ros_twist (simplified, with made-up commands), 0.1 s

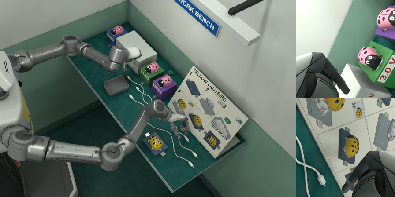R 863 -272 83, 13 -63 -77, 98 20 0, 11, tips 15 31 134, 17 69 135, 7 47 80, -11 43 71. L 754 238 179, 5 47 -88, -99 -12 -12, 10, tips 15 -32 134, 17 -69 135, 7 -47 80, -11 -43 71. Base. Camera 276 -1080 1661, 25 55 -80, 94 -34 6

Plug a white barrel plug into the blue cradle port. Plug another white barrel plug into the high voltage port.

right_twist: {linear: {x: 0.038, y: 0.001, z: -0.027}, angular: {x: 0.00, y: 0.00, z: 0.00}}
right_gripper: {position: 0.010}
right_thumb: {thumb_x: 0.000, thumb_y: 0.000, thumb_z: 0.000}
right_index: {index_x: 0.000, index_y: 0.000, index_z: 0.000}
right_middle: {middle_x: 0.000, middle_y: 0.000, middle_z: 0.000}
right_ring: {ring_x: 0.000, ring_y: 0.000, ring_z: 0.000}
left_twist: {linear: {x: -0.016, y: 0.003, z: -0.115}, angular: {x: 0.21, y: 0.16, z: 0.18}}
left_gripper: {position: 0.011}
left_thumb: {thumb_x: 0.000, thumb_y: 0.000, thumb_z: 0.000}
left_index: {index_x: 0.000, index_y: 0.000, index_z: 0.000}
left_middle: {middle_x: 0.000, middle_y: 0.000, middle_z: 0.000}
left_ring: {ring_x: 0.000, ring_y: 0.000, ring_z: 0.000}
cmd_vel: {linear: {x: 0.000, y: 0.000}, angular: {z: 0.00}}
